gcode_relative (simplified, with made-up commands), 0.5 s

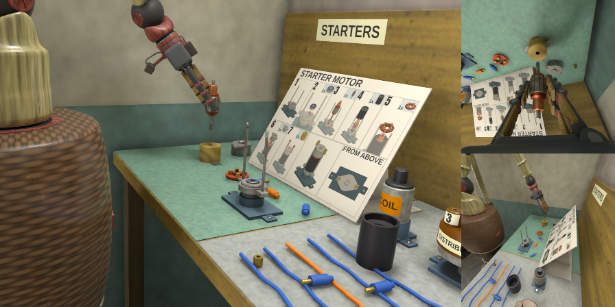R 532 309 164, 58 -20 -79, 32 95 -1, 37. Camera 61 -741 347, 44 86 -27, 90 -44 6

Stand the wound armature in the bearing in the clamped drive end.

G91 G1 X-0.1 Y-0.7 Z3.1 A0.0 B0.0 C0.0 S27.1
